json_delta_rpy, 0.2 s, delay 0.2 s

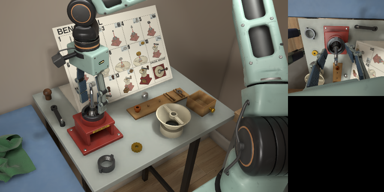R 490 139 141, 0 -1 -100, 95 30 0, 64. Base. Camera -117 405 679, 63 -47 -62, -57 -82 5

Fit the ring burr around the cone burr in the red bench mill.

{"arm": {"position": {"x": 1.0, "y": -0.3, "z": 45.5}}}
